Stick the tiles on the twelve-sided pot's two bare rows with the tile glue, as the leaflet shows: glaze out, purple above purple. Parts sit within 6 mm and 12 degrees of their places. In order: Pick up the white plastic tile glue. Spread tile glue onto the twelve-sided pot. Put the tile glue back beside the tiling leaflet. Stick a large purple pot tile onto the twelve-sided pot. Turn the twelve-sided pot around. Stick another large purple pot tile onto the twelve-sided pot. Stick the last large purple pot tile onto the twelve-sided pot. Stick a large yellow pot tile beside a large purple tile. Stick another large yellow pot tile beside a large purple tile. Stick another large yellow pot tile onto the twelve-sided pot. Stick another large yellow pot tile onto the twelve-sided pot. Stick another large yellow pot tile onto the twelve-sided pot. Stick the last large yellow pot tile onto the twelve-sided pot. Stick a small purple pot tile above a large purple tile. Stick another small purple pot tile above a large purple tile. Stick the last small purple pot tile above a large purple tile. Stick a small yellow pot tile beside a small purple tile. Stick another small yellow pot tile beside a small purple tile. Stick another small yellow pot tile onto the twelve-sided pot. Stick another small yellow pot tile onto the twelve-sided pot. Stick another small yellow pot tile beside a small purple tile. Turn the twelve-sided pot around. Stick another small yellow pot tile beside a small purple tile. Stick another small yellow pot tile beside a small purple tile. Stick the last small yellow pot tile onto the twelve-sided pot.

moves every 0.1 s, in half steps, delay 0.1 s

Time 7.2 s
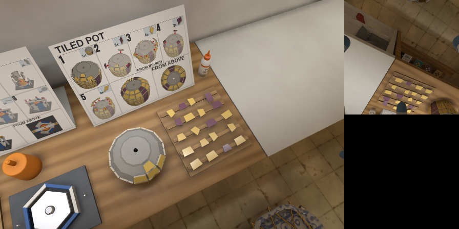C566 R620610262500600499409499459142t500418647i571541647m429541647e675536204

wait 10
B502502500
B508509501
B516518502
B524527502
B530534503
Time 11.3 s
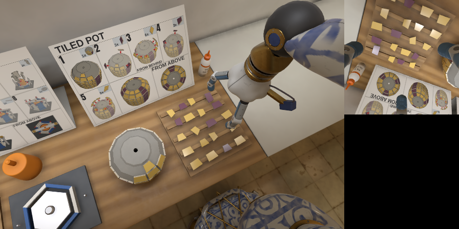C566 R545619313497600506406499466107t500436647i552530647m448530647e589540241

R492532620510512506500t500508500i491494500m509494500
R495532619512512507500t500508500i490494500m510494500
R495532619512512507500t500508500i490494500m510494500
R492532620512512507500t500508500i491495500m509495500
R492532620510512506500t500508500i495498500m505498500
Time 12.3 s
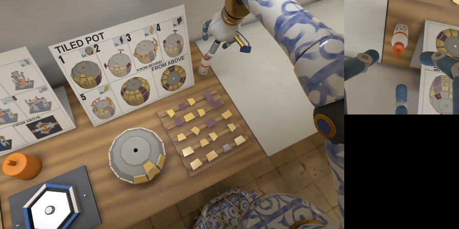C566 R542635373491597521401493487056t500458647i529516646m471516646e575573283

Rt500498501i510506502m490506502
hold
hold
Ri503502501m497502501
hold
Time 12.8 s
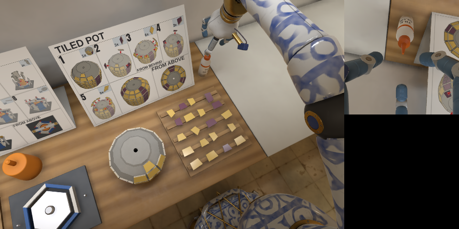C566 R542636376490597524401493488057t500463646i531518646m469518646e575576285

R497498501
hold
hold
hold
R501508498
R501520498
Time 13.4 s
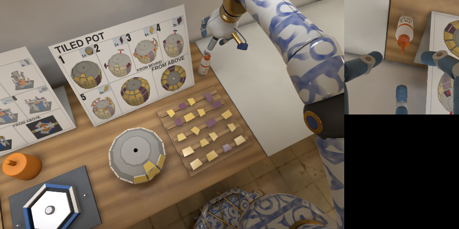C566 R542636377490597524401493488060t500462647i533519647m467519647e575576285

R501536498
R501550498
R500558500e489506499
R500564500e488510500
R500566500e491514504
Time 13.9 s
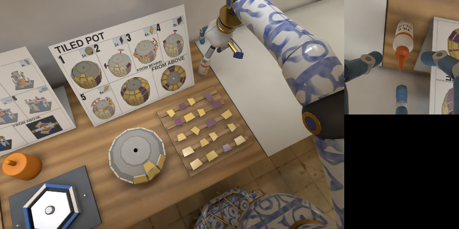C566 R542646376490597524401493488060t500462647i533519647m467519647e573577285

R500562500
R500554500
R500544500
R500528500
R500516500
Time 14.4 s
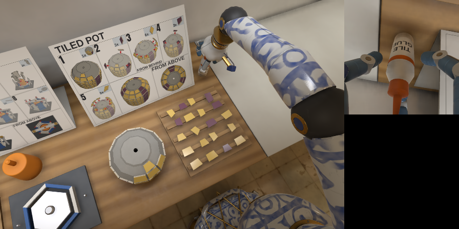C566 R542662376490597524401493488060t500462647i533519647m467519647e572581286

R500508500
hold
hold
hold
Rt500505500i496497500m504497500
hold
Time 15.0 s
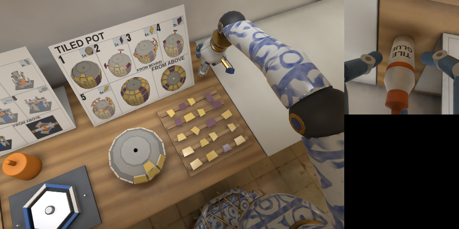C566 R542664376490597524401493488060t500462647i533519647m467519647e571582287

Rt500505500i496497500m504497500
Rt500505500i496498500m505498500
Rt500505500i495498500m505498500
Rt500505500i495498500m505498500
Rt500505500i496498500m504497500
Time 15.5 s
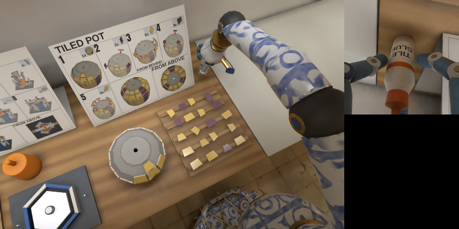C566 R542664376490597524401493488046t500470647i527516647m473516647e571582287

Rt500505500i496497500m504497500
Rt500505500i496497500m504497500
Rt500500499i498499500m505498500
Rt500502499i498499499m502499499
Rt500506498i493496497m506496497
Rt500511497i488493495m511494495
Rt500509497i490493496m510495496
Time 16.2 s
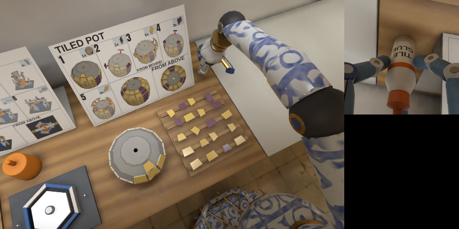C566 R542664376490597524401493488035t500474646i523514647m478512647e571582287

Rm509495496
Ri490493496
hold
hold
R500492500
R500482500
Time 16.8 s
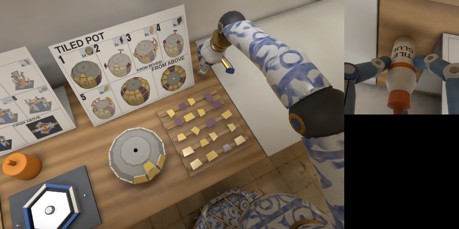C566 R542664376490597524401493488034t500476646i522513647m479512646e571582287

R501460498
R501436498
R501410498
R499396497t500509496i487492494m510493495
R494390490t500511496i486491494m512493495
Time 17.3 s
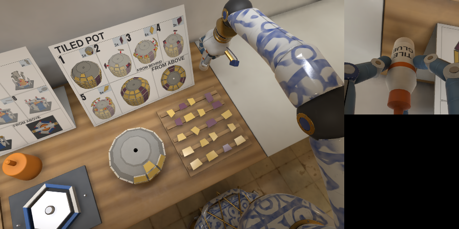C566 R542651376490597524401493488033t500476646i523513647m479512646e573577285

R488392480m512492495
R478400462
R467414445500498500500
R455440429
R449464416499498502500
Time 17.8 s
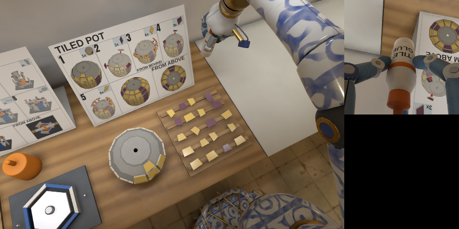C566 R537624369490596524401493487033t500476646i522513646m479511646e573568278

R444484409e482448426
R440494402500496500500e482456426
R438498398
R440498399498496499500
R439498401498496499500
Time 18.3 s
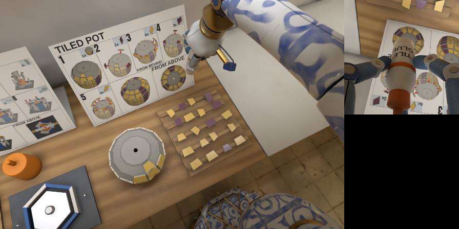C566 R522620344489596525401492485033t500475647i522513647m479511646e570555258

R437500400498496499500
R439498401
R439498401499496502500
R439500401499496502500
R440498399498496499500
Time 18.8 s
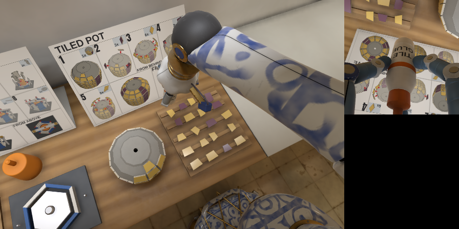C566 R505620317488596524402493482033t500475647i522513647m479511646e568549244

R438500398498496499500
R437500400
R441498405500496500500
R446498412
R458500433
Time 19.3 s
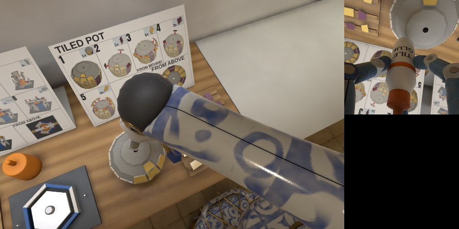C566 R488620290488596524403493479033t500475647i522513647m479511646e565548234

R473500455499498502500
R487500479
R497498494
Ri486490494m512494495
hold
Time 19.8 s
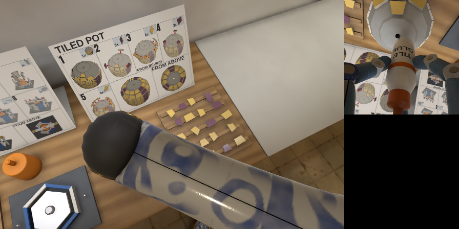C566 R482620280487596523403493477033t500475647i522513647m479511646e563549231

R502500501
R502508501
R502516501
R501528503e490504494
R501536503499500497500
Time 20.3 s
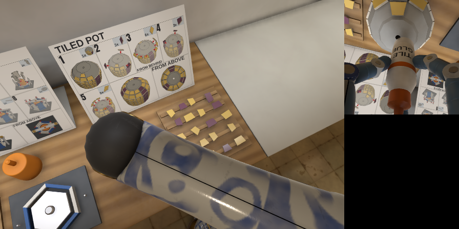C566 R482622280487596523403493477033t500476647i522513647m480512646e563549231

R501534503
R501528503
R502518501
R500510500
Ri486491493m511492495
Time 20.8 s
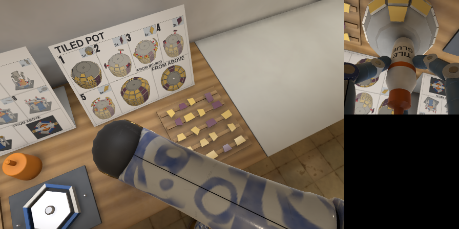C566 R482630281488597523403494477033t500476647i522513647m480512646e560551231

hold
hold
R500502500t500506498i493495497m506496498
Rt500501500i500500501m500501500
Rt500499500i501500500m500501500
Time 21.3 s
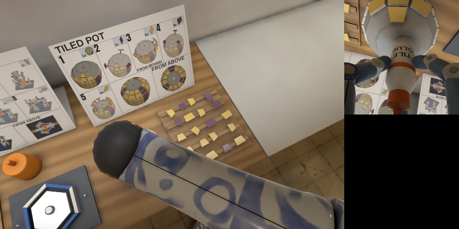C566 R482630281488597523403494477033t500475647i522513647m479511646e560551231

Rt500498500i502501500m499501500
Rt500498500i502501500m499501500
Rt500497500i503501500m498501500
Rt500496500i503502500m497502500
Ri503501500
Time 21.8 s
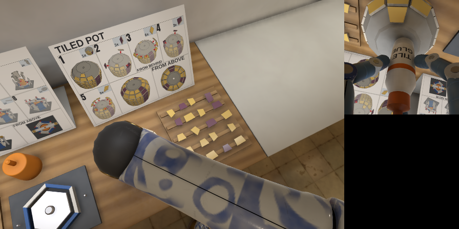C566 R482631281488597523403494477039t500472647i525514647m477513647e560551231

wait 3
Ri499500500m499501500
hold
hold
R500494500t500495500i504503500m495502500
R500486500t500490500i509505500m491505500
R503474499t500490500m491505500
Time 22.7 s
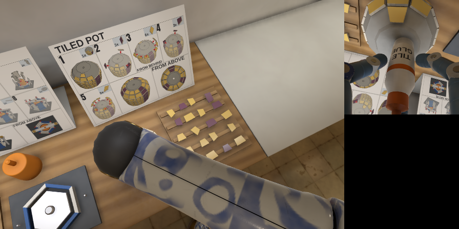C566 R482631281488597523403494477045t500469647i527515647m473516647e560551231

R503462499
R500450500
R500442500502500501500
R501444498509500500500
R500454496520502502500
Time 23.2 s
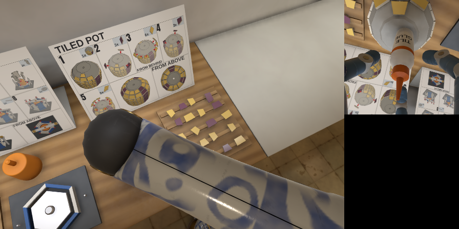C566 R482619280488597523403493477066t500458647i535520647m464521647e562549231

R498474492541504505500
R497492489561504507500
R496502486573504509500
R494508485578502512500
R495512488581500516500
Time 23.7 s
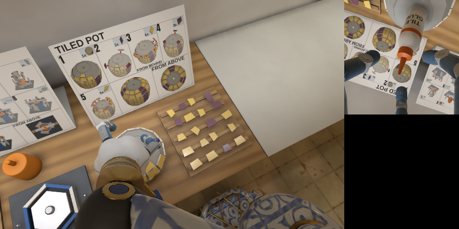C566 R482613280486579560402499478067t500458647i536520647m464521647e566546218

R497512489581500518500
R497514489577500518500e449560395
R496518491571498517500
R497528494555498513500
R497542496535498508500
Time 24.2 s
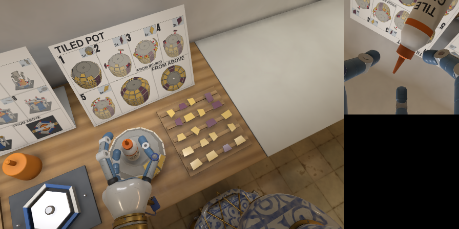C566 R481616279479520596402500478067t500458647i536520647m464521647e557557194

R501552498516500504500
R500552500506500501500
R502542501
R500528500
R500512500
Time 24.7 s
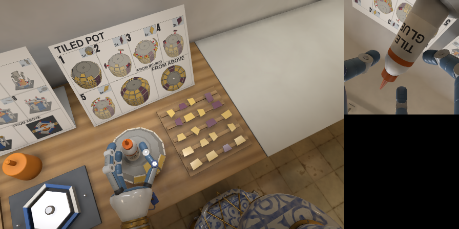C566 R481626279478503597402500478067t500458647i536520647m464521647e547571187

R500504500
R502500501
hold
hold
R502506501
R503512502
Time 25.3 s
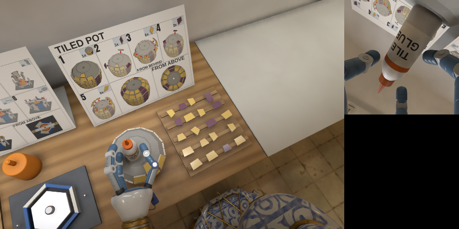C566 R481629279478503597402500478067t500458647i536520647m464521647e546572186

R504520505
R506524506
R504522505
R503516502
R503510502
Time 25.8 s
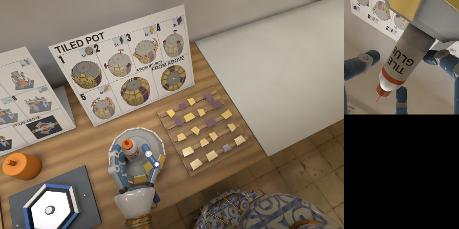C566 R482633280478503597402500478067t500458647i535521647m464521647e544575186

hold
hold
R500498500i501500499
Rt500503500i500499500m503498500
Rt500506500m505497500
hold
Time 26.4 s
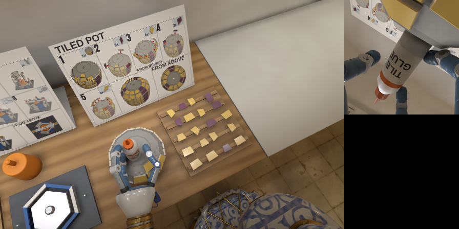C566 R483635280478503597402500478065t500460647i536521647m465520647e544575186

Rt500506500m501499500
Rt500506500
Rt500506500
Rt500506500
Rt500501499i498499499m502499499
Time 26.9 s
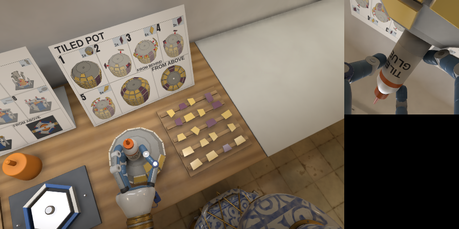C566 R483635280478503597402500478058t500468647i536520647m466519647e544575186

Rt500505498i492496498m508495498
R500500500t500509496i487493496m513492496
Rt500512496i486491496m516490495
Ri491492497
Rt500513496i491492497
Rm507492498
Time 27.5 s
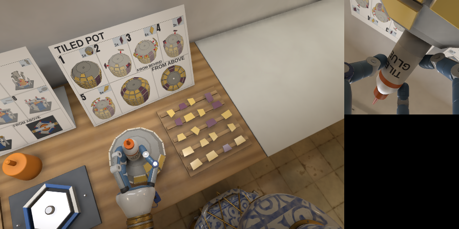C566 R483635280478503597402500478047t500470646i527518645m475518645e544575186

hold
R500498500
R500490500i494492498m506491497
R500478500
R502464501501500494500
R502454501504500481500
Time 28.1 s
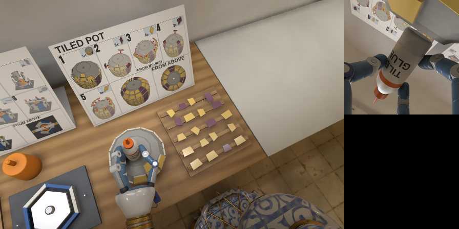C566 R482633280478504597402500478046t500470646i526518645m475518645e545574186

R502456501505500462500i494491497m505490497
R500464500506498444500
R498470499508496429500
R499474497509496423500
R499478497511494419500i495491498m504489497
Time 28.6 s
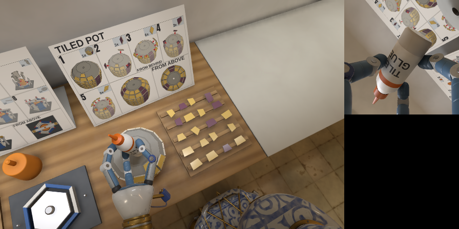C566 R482623280478509597411540476046t500469647i526518645m475517645e551564191

R497480496513492420500
R497484496515492421500
R497488494517490420500
R495490493517490420500e503496502
R495492493519490421500i496490498m504490498
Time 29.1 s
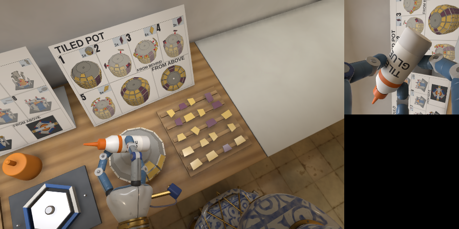C566 R482618279479514597464591479046t500469647i526518645m474517645e554559195

R493492492519490421500
R495492493519490421500
R495494493519490421500
R496498491517490420500
R494500490517490420500
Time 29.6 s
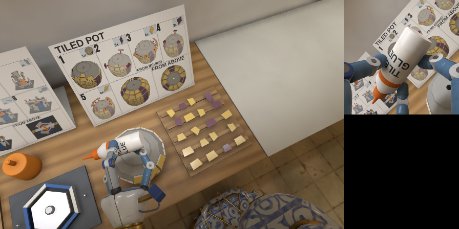C566 R480616276479514597537593495046t500469647i526518645m474517646e555558196

R494502490517488420500
R494504490516488419500i497490498m503490498
R495502493515490421500
R493502492514488425500
R494502490513488432500e497502496
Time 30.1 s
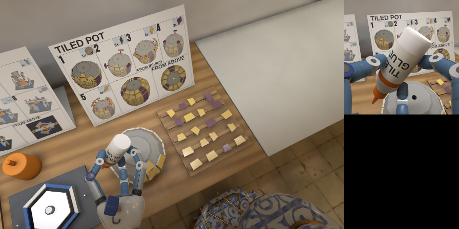C566 R478617274479516596587549511046t500469647i526518645m474517646e554558198

R497502494512492447500i498489498
R497502496508494465500
R498500499503496483500
hold
R501498498500500500500
